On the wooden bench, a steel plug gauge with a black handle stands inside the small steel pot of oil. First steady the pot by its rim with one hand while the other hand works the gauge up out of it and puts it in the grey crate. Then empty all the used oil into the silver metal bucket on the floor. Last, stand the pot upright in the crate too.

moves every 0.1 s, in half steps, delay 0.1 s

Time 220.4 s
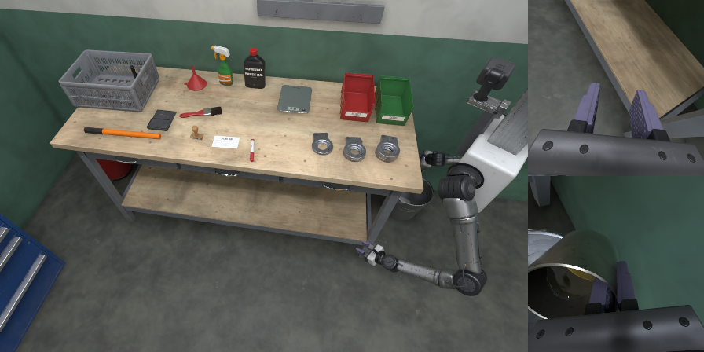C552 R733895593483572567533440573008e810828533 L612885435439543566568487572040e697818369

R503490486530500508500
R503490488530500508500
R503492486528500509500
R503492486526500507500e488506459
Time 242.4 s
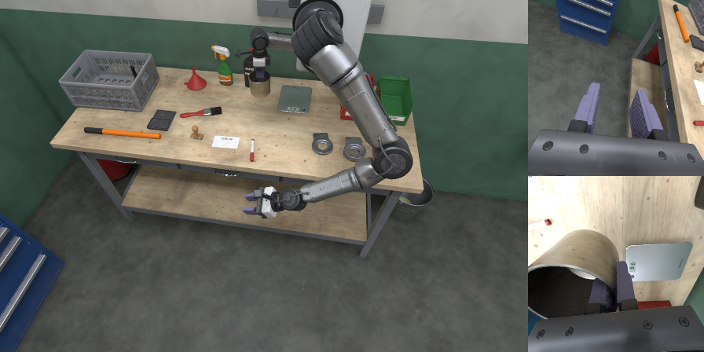C552 R479723573500600500502500600008e564689585 L472734403411543515510487599040e582667401

B573493535
B571491534
B570490534
B568488534
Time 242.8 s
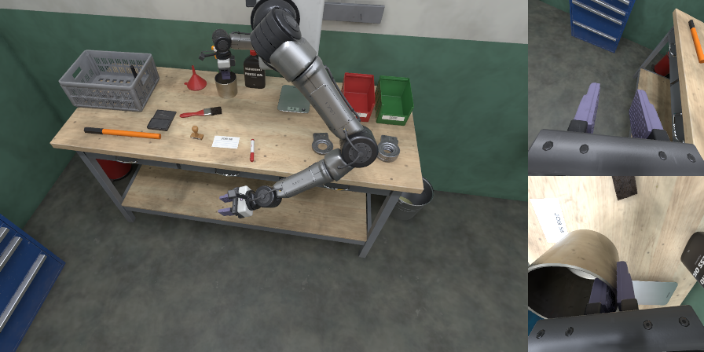C552 R439723571500600500491500600008e522689592 L451734401410543505500487599040e560667411

B566486534
B564485533
B562484532
B560483531
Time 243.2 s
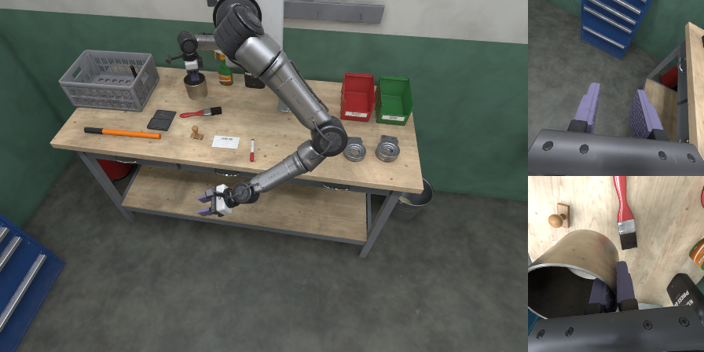C552 R408723569500600500482500598008e483689598 L435734401410543497491487599040e540667422

B557482530
B554482529
B551481528
B548481527
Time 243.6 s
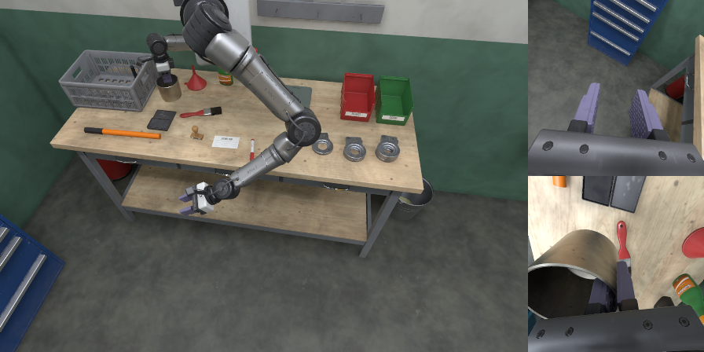C552 R372723566500600500472500596008e448689602 L417734401410543488480487597040e522667432

B546481526
B543481525
B540482524
B536482522
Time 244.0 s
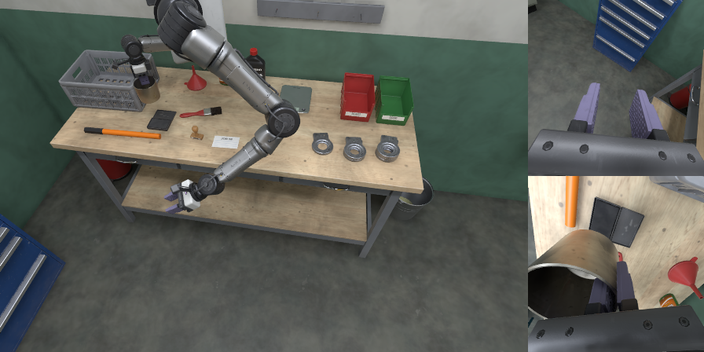C552 R347723563500600500464500593008e419689604 L404734402412543481473487595040e506667441

B534482521
B532483519
B529484518
B525486517
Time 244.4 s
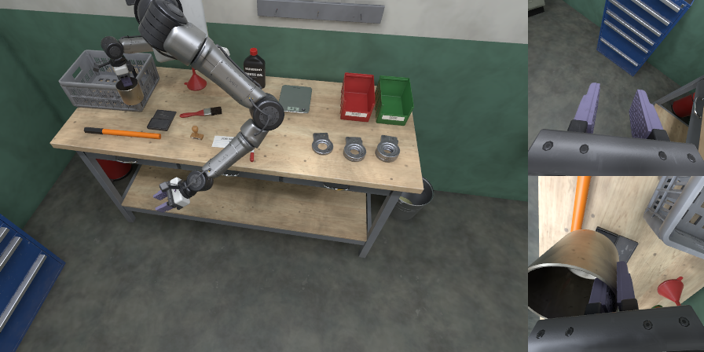C552 R328723560500600500458500591008e397689606 L395734403413543475467487593040e494667449

B522487515
B520488513
B518489511
B515490510
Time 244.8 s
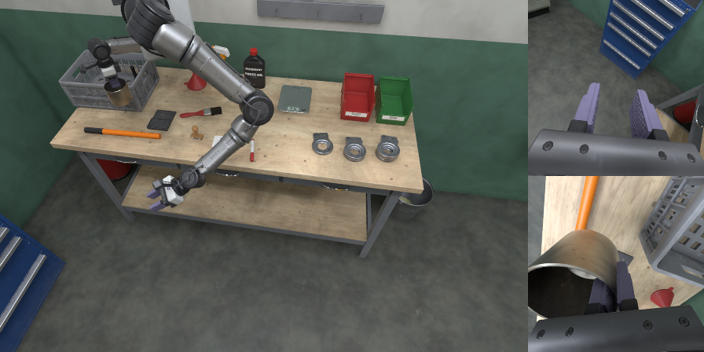C552 R315723558500600500454500589008e381689607 L389734405414543471463487592040e485667454

B512492509
B510494507
B507495505
B505496503
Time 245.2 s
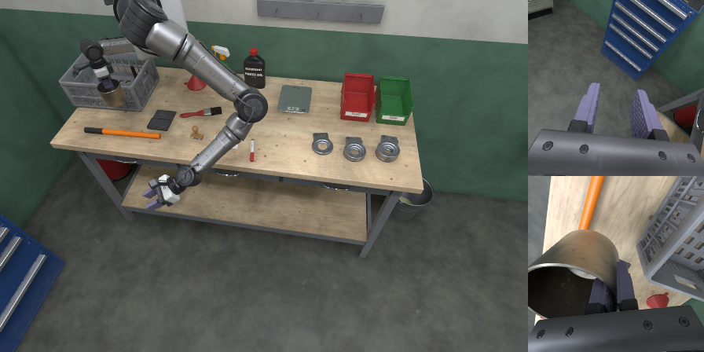C552 R308723557500600500452500588008e372689607 L386734405415543469460487591040e480667458

hold
hold
hold
hold
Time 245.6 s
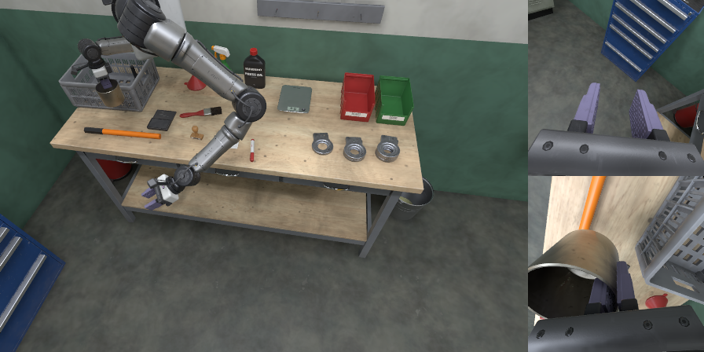C552 R307723557501600500452500588008e370689608 L386734405415543469460487591040e479667458

hold
R493492522
R486482547
R478474571
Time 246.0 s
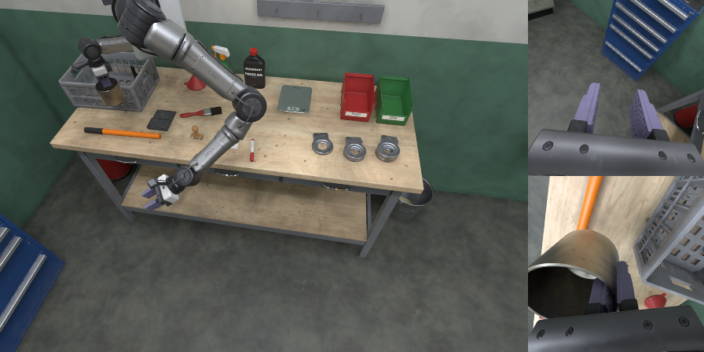C552 R306722560500600500452500588008e370688609 L386734405415543469460487591040e479667458

R472470586
R467468594500502500500
R465470596
R463474596
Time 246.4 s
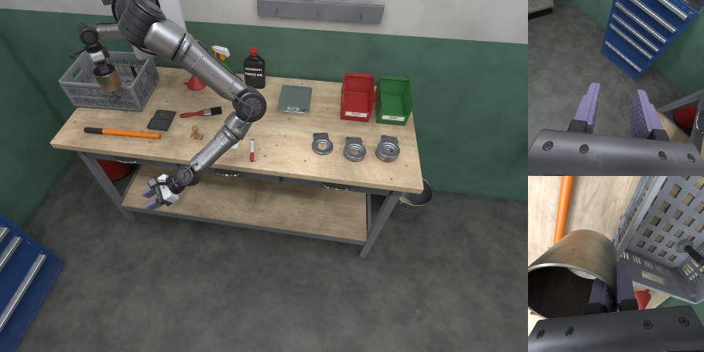C552 R299716579501600499452501588008e368682620 L386734405415543469460487591040e479667458

R459480594
R453486595e484476535
R449494591
R440508583500502502500
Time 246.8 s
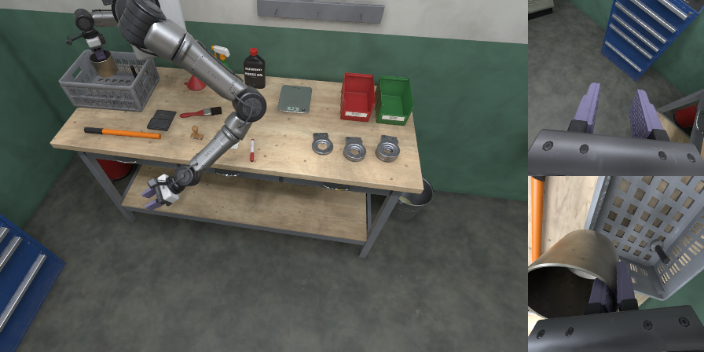C552 R290712600501600499453501588008e365675630 L386734405415543469460487591040e479667458

R434522575
R435540563
R439556553
R450572541502502500500
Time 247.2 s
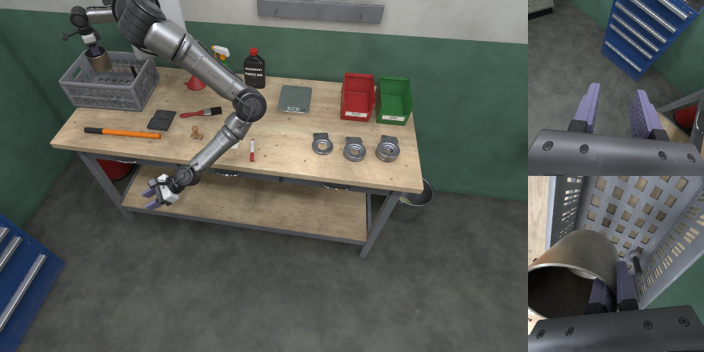C552 R276719615500600499453501588008e357672633 L386734405415543469460487591040e479667458

R463582528
R479590517
R488590509
R496590502
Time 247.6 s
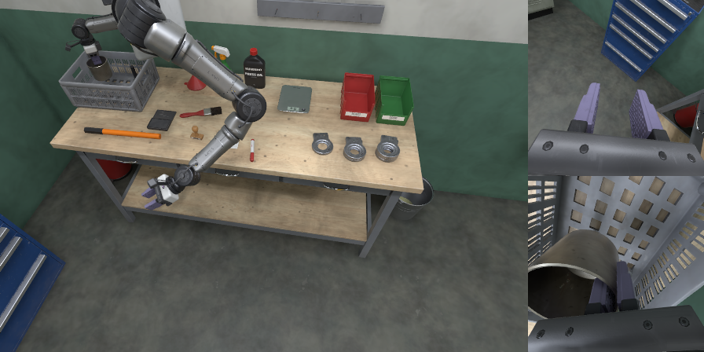C552 R268737621500600500454500589008e349675630 L386734405415543469460487591040e479667458

R500590498
R502588496
R502582496
R500568496
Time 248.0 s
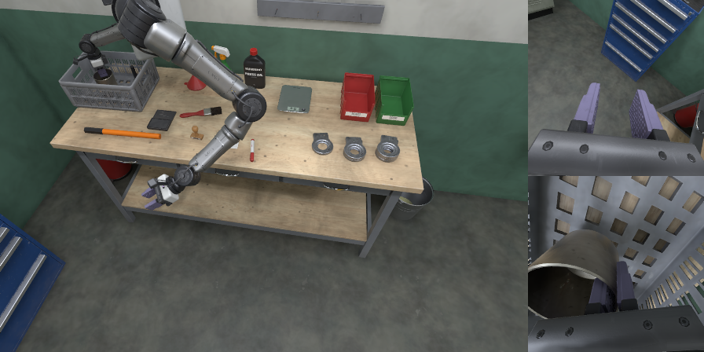C552 R268756622500600500454500589008e344679623 L386734405415543469460487591040e479667458

R500550498
R500534500
R502522500
R502512498
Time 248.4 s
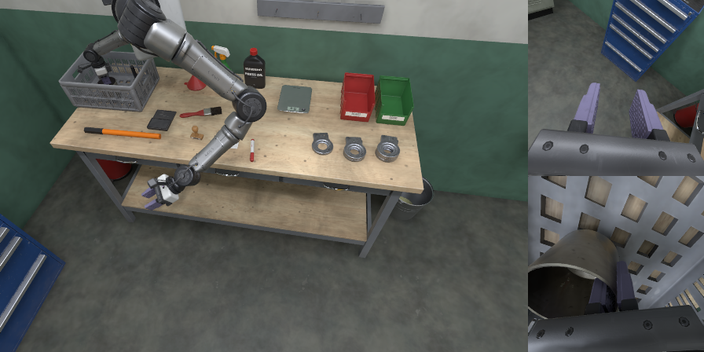C552 R268767621500600500454500589008e340682617 L386734405415543469460487591040e479667458

R502506500
hold
R502504498
R500500500500500500500
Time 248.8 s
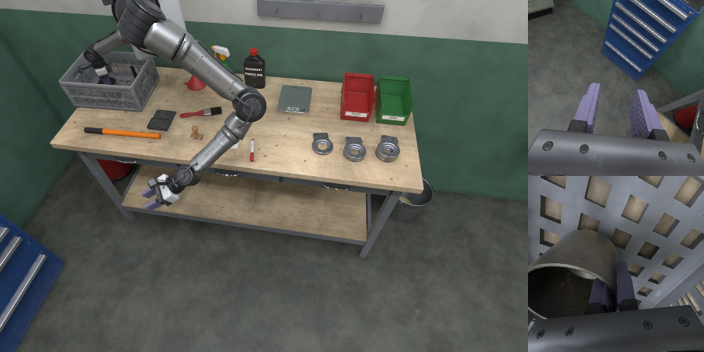C552 R268767621500600499454501589008e339682617 L386734406415543469460487591040e479667458

hold
hold
hold
R500500500500500500525
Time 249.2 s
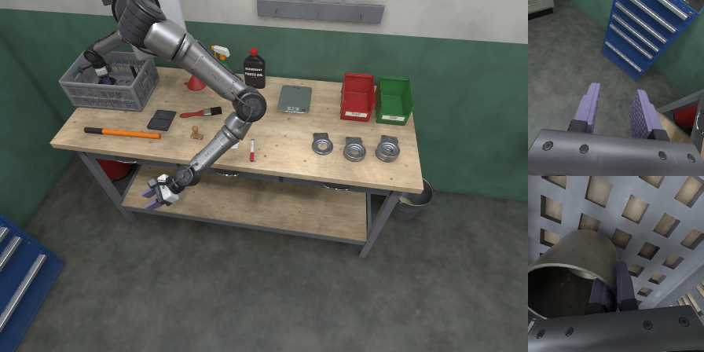C552 R268767621500600498454502589008e339682617 L386734405415543469460487591040e479667458

hold
hold
hold
hold
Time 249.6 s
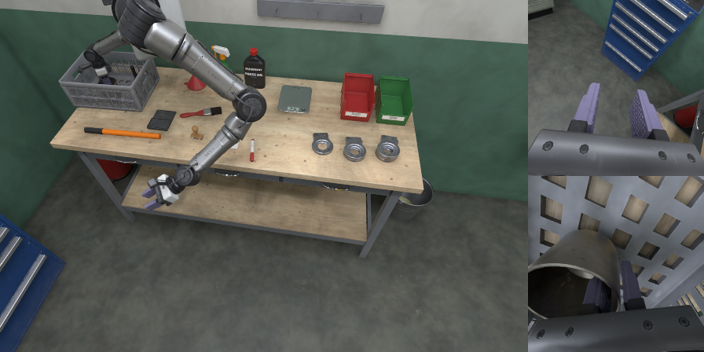C552 R268767621500600498454502589022e339682617 L386734405415543469460487591040e479667458

hold
hold
R502486498502500500500
R502468498504500500500
